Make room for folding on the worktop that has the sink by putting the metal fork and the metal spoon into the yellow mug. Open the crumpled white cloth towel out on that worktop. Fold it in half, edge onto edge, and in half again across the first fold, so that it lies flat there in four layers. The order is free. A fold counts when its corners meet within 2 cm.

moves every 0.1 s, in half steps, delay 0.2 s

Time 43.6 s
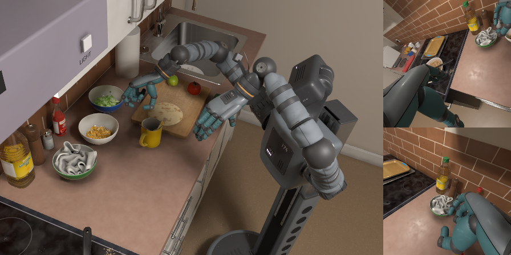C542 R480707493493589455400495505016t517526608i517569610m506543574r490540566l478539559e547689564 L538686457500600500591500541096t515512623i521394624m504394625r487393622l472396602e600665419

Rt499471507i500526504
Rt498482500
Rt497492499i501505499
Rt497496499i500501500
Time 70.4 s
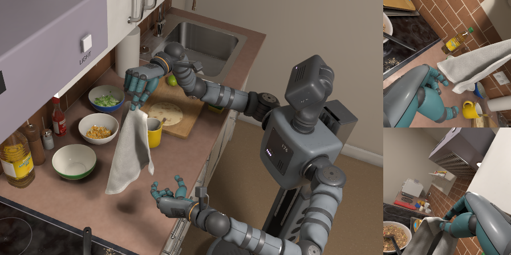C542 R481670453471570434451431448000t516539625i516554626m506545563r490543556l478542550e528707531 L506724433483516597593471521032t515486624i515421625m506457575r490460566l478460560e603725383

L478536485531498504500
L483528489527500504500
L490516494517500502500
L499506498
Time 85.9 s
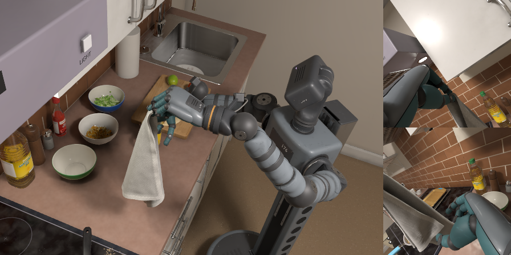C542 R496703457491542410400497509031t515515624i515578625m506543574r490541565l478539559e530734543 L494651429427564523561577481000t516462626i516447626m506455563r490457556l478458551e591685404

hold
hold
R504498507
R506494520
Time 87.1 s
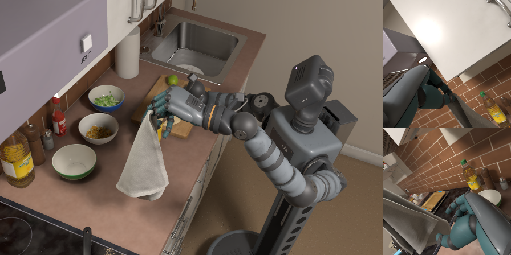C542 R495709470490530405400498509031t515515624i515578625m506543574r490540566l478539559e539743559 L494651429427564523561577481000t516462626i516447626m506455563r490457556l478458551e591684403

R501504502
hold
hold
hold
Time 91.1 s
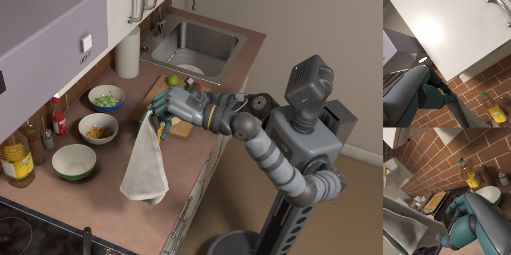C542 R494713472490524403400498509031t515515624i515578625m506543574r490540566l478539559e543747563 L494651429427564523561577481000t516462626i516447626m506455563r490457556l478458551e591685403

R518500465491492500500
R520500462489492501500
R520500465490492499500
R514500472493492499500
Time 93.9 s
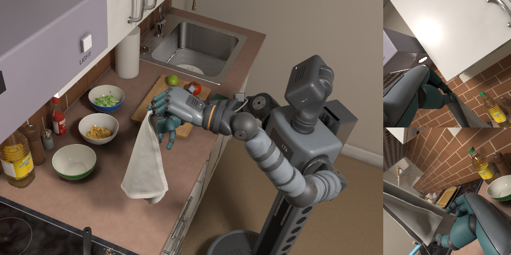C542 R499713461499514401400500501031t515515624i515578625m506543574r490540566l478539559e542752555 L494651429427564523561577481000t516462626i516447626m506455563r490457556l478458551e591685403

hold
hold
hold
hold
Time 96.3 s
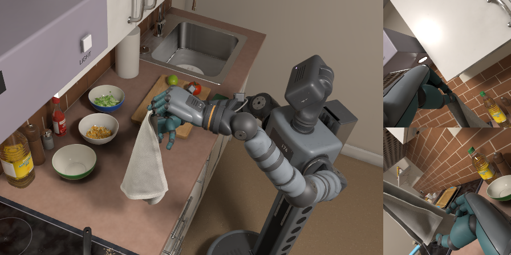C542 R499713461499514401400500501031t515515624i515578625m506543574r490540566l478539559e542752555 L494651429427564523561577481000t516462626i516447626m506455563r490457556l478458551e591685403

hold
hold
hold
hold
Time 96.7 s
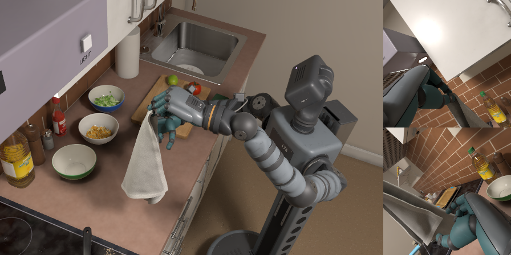C542 R499713461499514401400500501031t515515624i515578625m506543574r490540566l478539559e542752555 L494651429427564523561577481000t516462626i516447626m506455563r490457556l478458551e591685403

hold
hold
hold
hold
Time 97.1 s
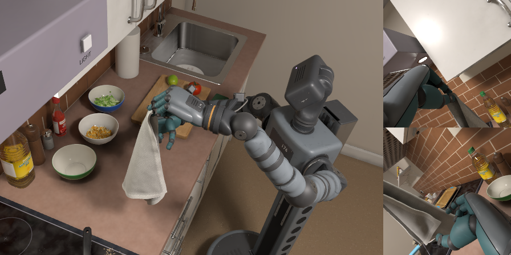C542 R499713461499514401400500501031t515515624i515578625m506543574r490540566l478539559e542752555 L494651429427564523561577481000t516462626i516447626m506455563r490457556l478458551e591685403

hold
hold
R497500481
R491502462t501506500i501494500m500500499r500501499
R492504452t500502500i500498500m499500500r500501500
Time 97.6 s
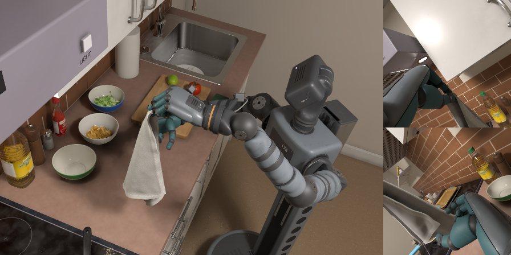C542 R499713461499514401400500501031t515515624i515578625m506543574r490540566l478539559e542752555 L494651429427564523561577481000t516462626i516447626m506455563r490457556l478458551e591685403

R499504451t500506499i500494499m500500499l501500500
R503504455t500499500i500501500m500500501r500500501
R502504462i500502500
R502502478
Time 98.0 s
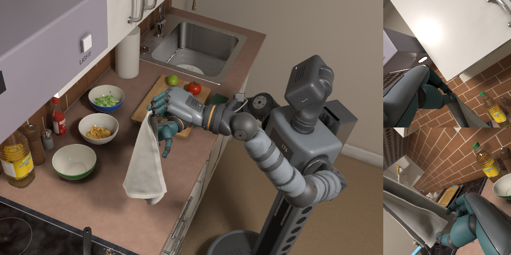C542 R496714452499514401400500501026t515518624i515575625m506543574r490541566l478539559e538754545 L494651429427564523561577481000t516462626i516447626m506455563r490457556l478458551e591685404

Rt500499500
hold
hold
hold
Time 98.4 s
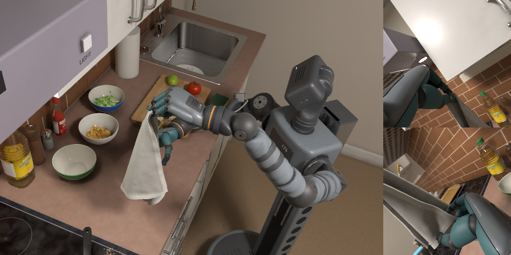C542 R497715446499514401400500501028t515517624i515576625m506543575r490540566l479539560e538755540 L494651429427564523561577481000t516462626i516447626m506455563r490457556l478458551e591684403

hold
R504500503
hold
hold
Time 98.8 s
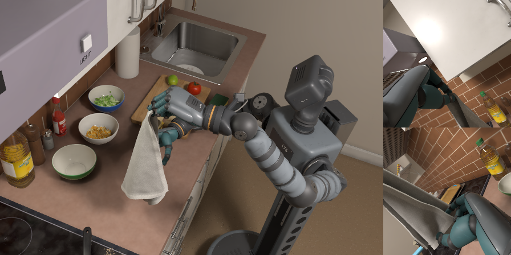C542 R497715446499514401400500501028t515517624i515576625m506543575r490540566l479539560e538755540 L494651429427564523561577481000t516462626i516447626m506455563r490457556l478458551e591684403

hold
Rt500502500i500499500
Rt500505500i500496500
hold
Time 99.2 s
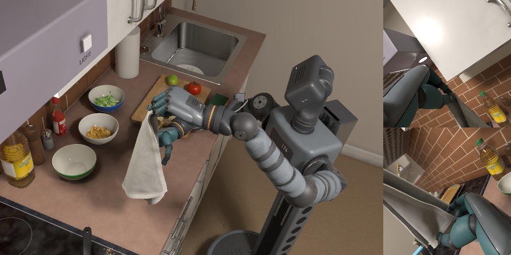C542 R497715447499514401400500501028t515517624i515576625m506543575r490540566l479539560e538755541 L494651429427564523561577481000t516462626i516447626m506455563r490457556l478458551e591684403

Rt500505500i500496500
Rt500504500i500496500
Rt500504500i500496500
Rt500504500i500496500
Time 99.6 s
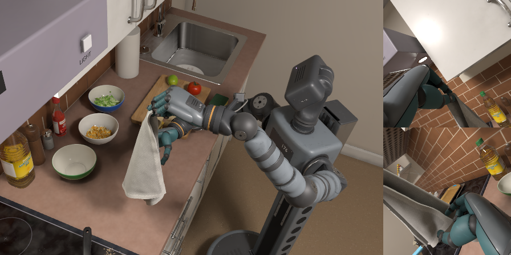C542 R497715447499514401400500501021t515523624i515572625m506543575r490540566l479539560e538755541 L494651429427564523561577481000t516462626i516447626m506455563r490457556l478458551e591684403

Rt500504500i500496500
Rt500504500i500496500
Rt500504500i500496500
Rt500504500i500496500
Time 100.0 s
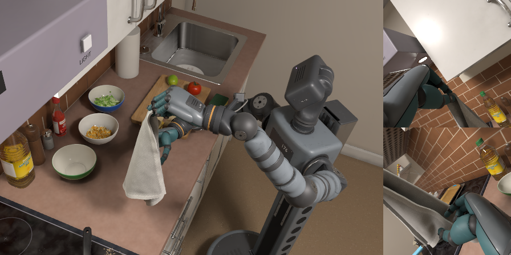C542 R497715447499514401400500501014t515527624i515568625m506543575r490540566l479539560e538755541 L494651429427564523561577481000t516462626i516447626m506455563r490457556l478458551e591684403

Rt500504500i500496500
Rt500504500i500496500
Rt499504500i500495500
Rt499504500i500495500
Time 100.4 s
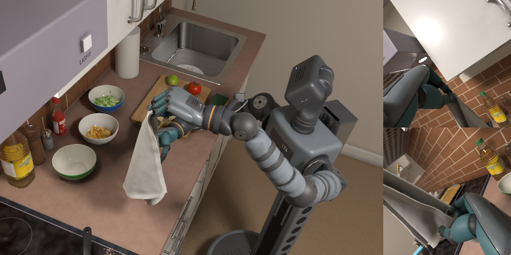C542 R497715447499514401400500501007t516532624i516563625m506543575r490540566l479539560e538755541 L494651429427564523561577481000t516462626i516447626m506455563r490457556l478458551e591684403

Rt499504500i500495500
Rt500504500i500495500
Rt500505500i500495500
Rt500505500i500495500
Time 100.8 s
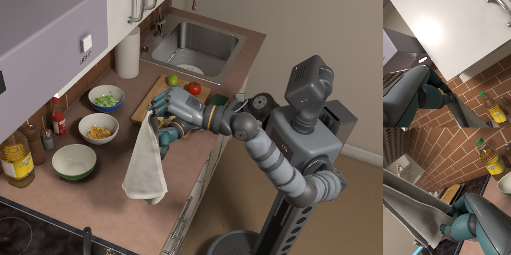C542 R497715447499514401400500501000t515536624i516558626m506543575r490540566l479539560e538755541 L494651429427564523561577481000t516462626i516447626m506455563r490457556l478458551e591684403

Rt500505500i501494500
Rt500507500i501493499
Rt500508499i501492498
Rt501506498i501494498
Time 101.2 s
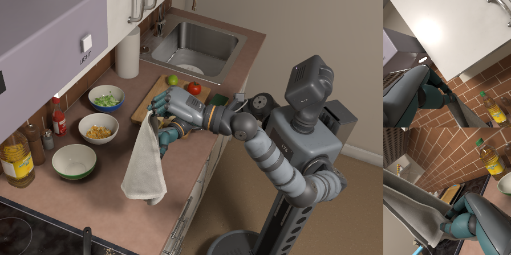C542 R497715447499514401400500501000t515538626i516555626m506543575r490540566l479539560e538755541 L494651429427564523561577481000t516462626i516447626m506455563r490457556l478458551e591684403

Rt501512495i502486495m500500498r500500498l500500499
Rt502519492i504480492m500500497r500500497l500500497
Rt502524491i504480492m500500497
Ri504480491m500500497r500500497
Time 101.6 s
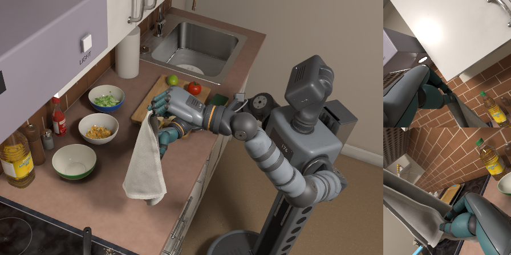C542 R497715447499514401400500501000t515537626i516552626m506544574r490540565l479539559e538755541 L494651429427564523561577481000t516462626i516447626m506455563r490457556l478458551e591684403

Rm500500497r500500497l501500498
Ri504479491m500500497l501501498
Rm500500497r500500497l501501498
Rm500500497r500500497l500500498
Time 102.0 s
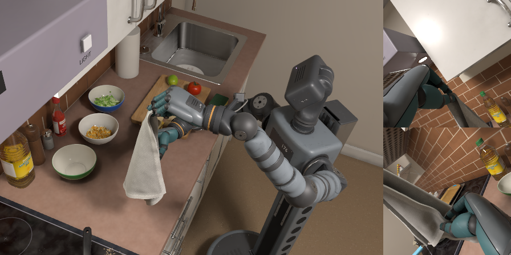C542 R497715447499514401400500501000t515539625i516553626m506544570r490540562l479540556e538755541 L494651429427564523561577481000t516462626i516447626m506455563r490457556l478458551e591684403

Rm500500497l500500498
Rm500500497r500501497l500500498
Rm500500497l500501498
hold
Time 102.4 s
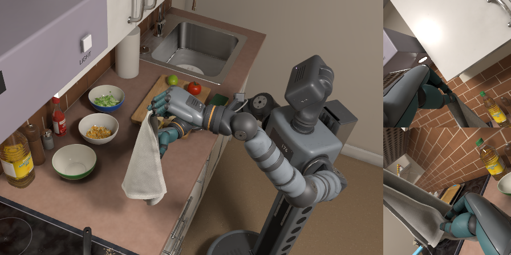C542 R497715447499514401400500501000t515539626i516553626m506544566r491540559l479540553e538755541 L494651429427564523561577481000t516462626i516447626m506455563r490457556l478458551e591684403

Rm500501498r499501499l500501499
hold
R502498504r499501499l500501499 L503502501
R501496515505504502500r500501499 L495508498
R499492528511508503500 L486516494499502503500
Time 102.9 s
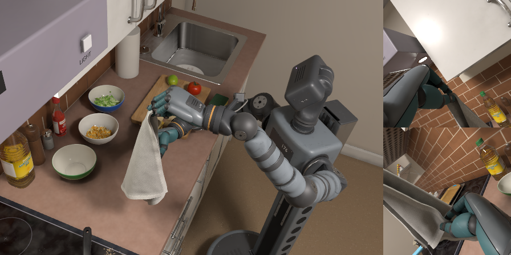C542 R497715447499514401400500501000t515539626i516553626m506545563r490542557l478541551e538755541 L494651429427564523561577481000t516462626i516447626m506455563r490457556l478458551e591684403

R498486542516512505500e492470527 L477526492501502506500
R499484553521514505500r500501500e491464534 L471532488504502507500
R500482555521516505500e492464532 L470536487504502507500
R497478554521516505500 L471540488501502506500
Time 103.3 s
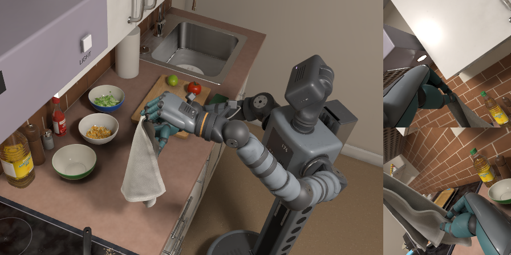C542 R495713454491523403400496508000t515539626i516553626m506545563r490542556l478542551e537751545 L489655427425562524559579481000t516462626i516447626m506455563r490457556l478458551e589687403

R497474554521516505500 L471542488501502506500
R498472551521514505500 L469544489502500508500
R499470548521514505500 L472548490504500507500
R497468545521516505500 L473548492504502507500
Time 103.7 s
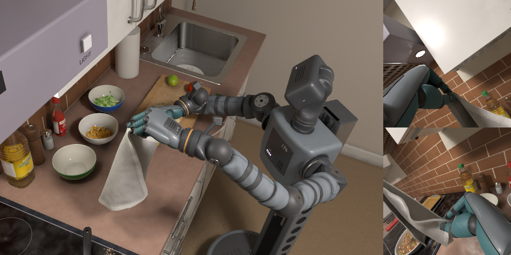C542 R494709467479538410402491519000t515539625i516553626m506545563r490543556l478542551e535743552 L481664425423558527554582481000t516462626i516447626m506455563r490457556l478458551e585695402

R497466540521514505500 L475550495501502506500
R496464539521514505500 L477552499501502506500
R495464537521516505500 L476552502502502508500
R493466533519516506500 L478552505503500505500
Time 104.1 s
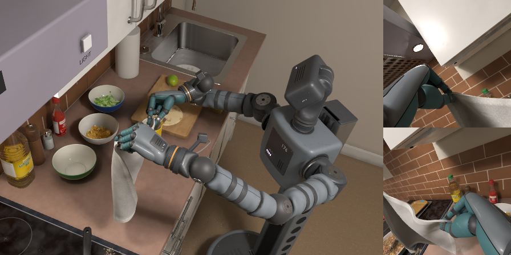C542 R492702477467550420405483528000t515539625i516553626m506545563r490543556l478542551e533734554 L474675423420553528550585482000t516462626i516447626m506455563r490457556l478458551e581703403

R491466530519514506500 L479552507503500505500
R492468527521514505500 L481548510502502508500
R493474520516512505500 L487540509
R496480514511510503500 L492528506502500504500
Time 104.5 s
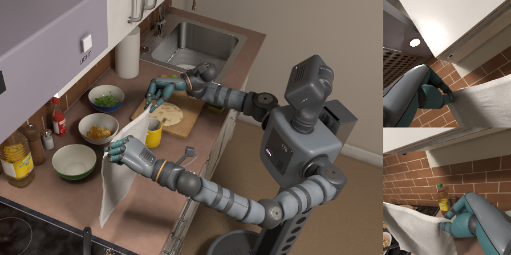C542 R489695485457560433410475536000t515539625i516553626m506545563r490543556l478542551e532725553 L467687425418549530546587483000t516462626i516447626m506455563r490457556l478458551e577713405

R501490506 L499512503
R503496501 L505502502
R504498498501500502500
hold
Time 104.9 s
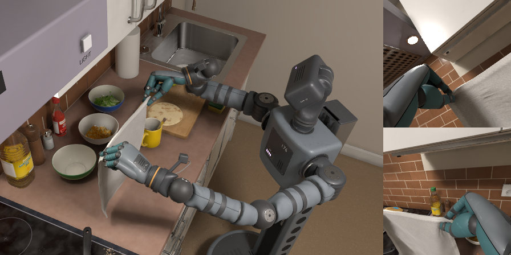C542 R487692488452564440413471539000t515539625i516554626m506545563r490543556l478542551e531720551 L464692426417546531544589484000t516462626i516447626m506455563r490457556l478458551e575718408

R504500498
hold
L509498500
R504498500 L509496500
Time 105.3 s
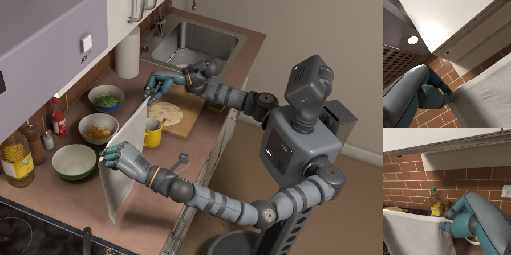C542 R487692488452564440413470539000t515539625i516554626m506545563r490543556l478542551e531720551 L465692426417547531544588484000t516462626i516447626m506455563r490457556l478458551e575718408

hold
hold
hold
hold
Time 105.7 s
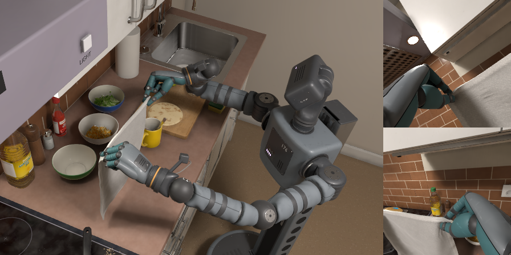C542 R487692488452564440413470539000t515539625i516554626m506545563r490543556l478542551e531720551 L465692426417547531544588484000t516462626i516447626m506455563r490457556l478458551e575718408

hold
hold
hold
hold
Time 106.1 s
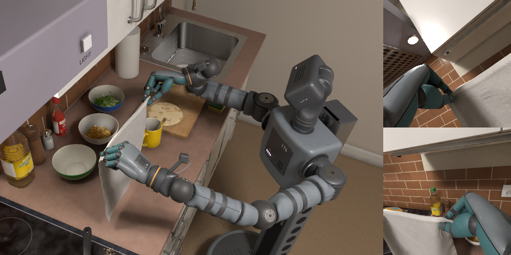C542 R487692488452564440413470539000t515539625i516554626m506545563r490543556l478542551e531720551 L465692426417547531544588484000t516462626i516447626m506455563r490457556l478458551e575718408

hold
hold
hold
hold
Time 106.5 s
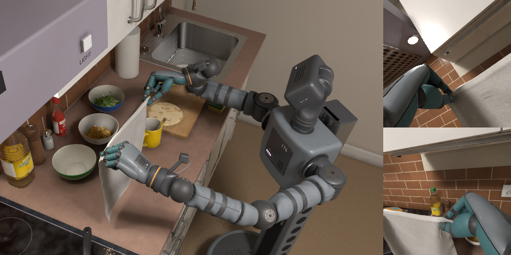C542 R487692488452564440413470539000t515539625i516554626m506545563r490543556l478542551e531720551 L465692426417547531544588484000t516462626i516447626m506455563r490457556l478458551e575718408

hold
hold
hold
hold
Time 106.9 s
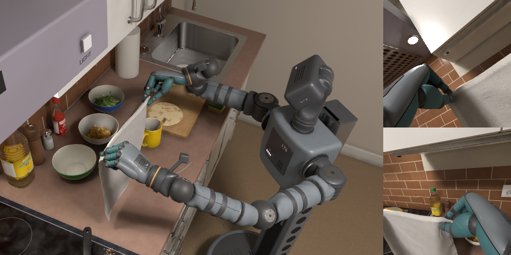C542 R487692488452564440413470539000t515539625i516554626m506545563r490543556l478542551e531720551 L465692426417547531544588484000t516462626i516447626m506455563r490457556l478458551e575718408

hold
hold
hold
hold
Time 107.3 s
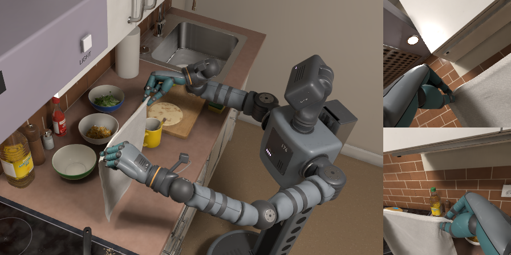C542 R487692488452564440413470539000t515539625i516554626m506545563r490543556l478542551e531720551 L465692426417547531544588484000t516462626i516447626m506455563r490457556l478458551e575718408

hold
hold
hold
hold
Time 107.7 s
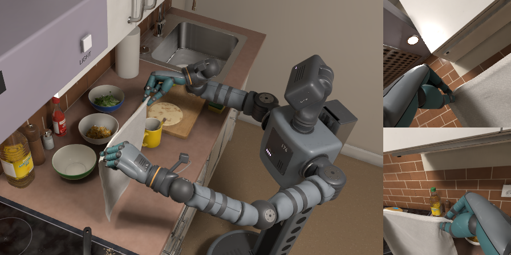C542 R487692488452564440413470539000t515539625i516554626m506545563r490543556l478542551e531720551 L465692426417547531544588484000t516462626i516447626m506455563r490457556l478458551e575718408

hold
hold
hold
hold
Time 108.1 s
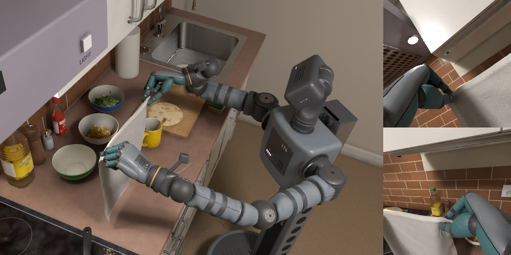C542 R487692488452564440413470539000t515539625i516554626m506545563r490543556l478542551e531720551 L465692426417547531544588484000t516462626i516447626m506455563r490457556l478458551e575718408

hold
hold
hold
R502514499506498499500 L501512502504500498500
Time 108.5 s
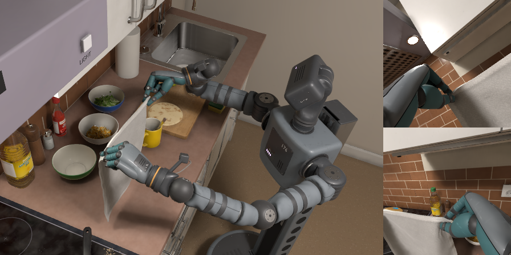C542 R487692488452564440413470539000t515539625i516554626m506545563r490543556l478542551e531720551 L465692426417547531544588484000t516462626i516447626m506455563r490457556l478458551e575718408

R501530497513496500500 L495526503507502492500
R506542494520492496500 L498538501509502484500
R517546493526488493500 L508542498509500479500e506496490
R531542486528484489500 L528540489506502474500
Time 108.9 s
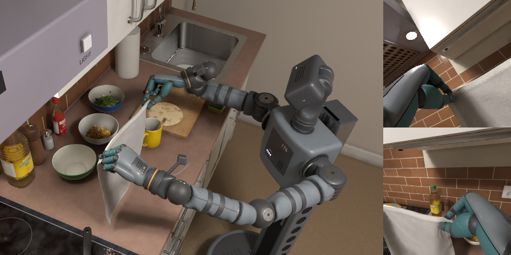C542 R487697488454568444412468535000t515539625i516554626m506545563r490543556l478542551e531721552 L463696426420549534548587487000t516462626i516447626m506455563r490457556l478458551e574718409

R543536479527484488500 L545534483500504470500
R549536476524484485500 L553538481497504470500
R548540479521484484500 L551540481497504474500
R544544481517488482500 L550546482496504480500
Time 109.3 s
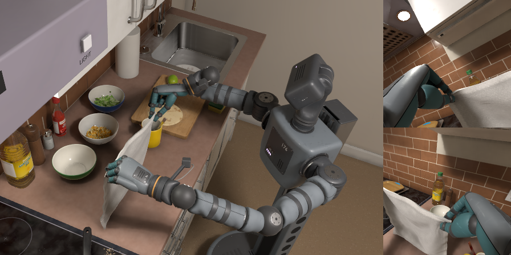C542 R494707485466582455406471518000t515539625i516553626m506545563r490543556l478542551e531721552 L470706424432564536564576488000t516462626i516447626m506455563r490457556l478458551e578717403

R544548481515490481500 L550550482496504484500
R544550481515490481500 L550550482497502486500
R544550481515490481500 L550550482497502486500
R544548481515490481500 L548550483497504486500
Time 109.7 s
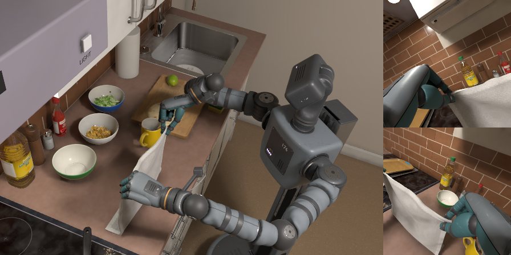C542 R505718481482591464402483505000t515539625i516553626m506545563r490543556l478542551e530722548 L480717420443574536575565485000t516462626i516447626m506455563r490457556l478458551e587719394

R544550481515490481500 L548552483496504484500
R545550483513492482500e519404551 L549550485497504486500e531508477
R544550481513492482500e518398547 L549550485497504486500
R550554487511494478500e511440517 L550548482496502488500
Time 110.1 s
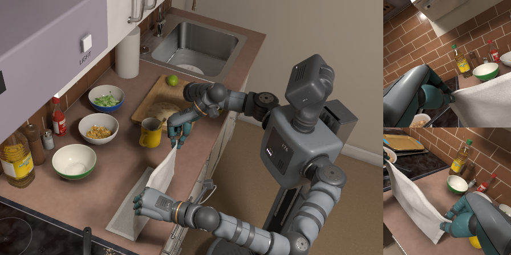C542 R515730477498596474400496496000t515539625i516553626m506545563r490543556l478542551e529723544 L491729415453581535581555482000t516462626i516447626m506455563r490457556l478458551e595723387

R548550483509494484500e497486481 L550550482497502490500
R548548479511494487500e492492468 L549550481497502490500
R549548478512496489500e490492465 L551548481498502492500
R550546480511496492500e491496457 L552548483499502494500
